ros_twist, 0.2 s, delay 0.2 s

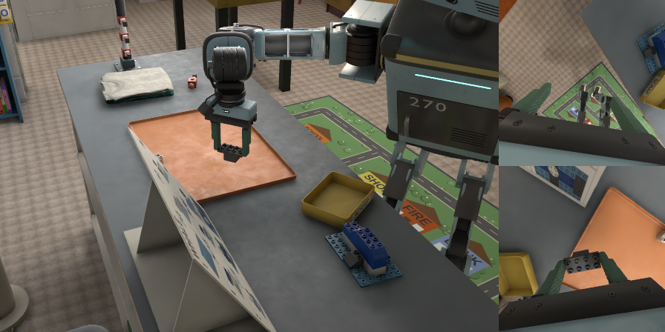R 494 -421 134, 0 0 -100, 7 -100 0, 63. L 428 204 235, 0 0 -100, 0 -100 0, 110. Base. Camera 1421 111 780, -74 -39 -55, -46 89 0

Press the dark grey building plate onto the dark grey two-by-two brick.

right_twist: {linear: {x: 0.023, y: 0.268, z: -0.008}, angular: {x: -0.01, y: 0.00, z: 0.75}}
right_gripper: {position: 0.045}
left_twist: {linear: {x: 0.000, y: 0.000, z: 0.000}, angular: {x: 0.00, y: 0.00, z: 0.00}}
left_gripper: {position: 0.110}
cmd_vel: {linear: {x: 0.000, y: 0.000}, angular: {z: 0.00}}
